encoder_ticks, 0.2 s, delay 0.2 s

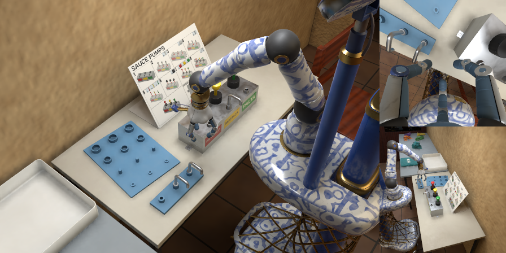R joints -73 24 -45 121 24 44 104, 370 212 976, 0 -1 -100, -1 -100 1, 50, tips 0 -33 146, 28 16 146, -29 17 146. Torso joints 579. Base. Camera -317 1070 2153, 45 -53 -72, -77 -64 -1
1212,2318,1532,3430,2318,2546,3227,50,0,-33,146,28,16,146,-29,17,146,579,0,0,2048

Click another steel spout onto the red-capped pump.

1207,2425,1617,3375,2403,2504,3260,50,0,-32,147,28,16,146,-29,17,146,579,0,0,2048
